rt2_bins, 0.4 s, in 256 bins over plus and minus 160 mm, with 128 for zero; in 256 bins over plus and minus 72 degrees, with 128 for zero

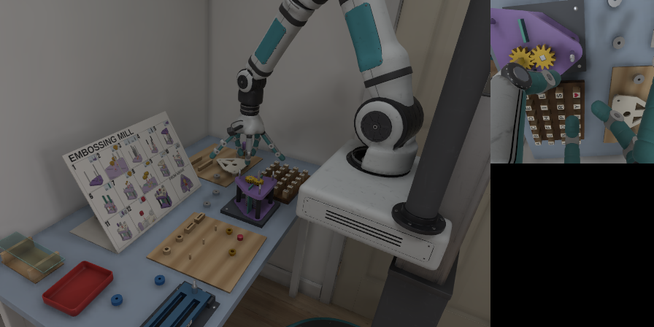R 477 -84 176, 0 -1 -100, 59 -81 1, 50, tips 0 -34 147, 113 -37 129, 19 26 147, -19 26 147, -111 -36 131. Base. Camera -65 792 686, 47 -75 -46, -83 -55 5

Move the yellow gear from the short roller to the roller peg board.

0 101 154 129 128 128 116 191 128 131 127 128 127 128 127 127 127 129 128 127 129 128 128 128 128 128
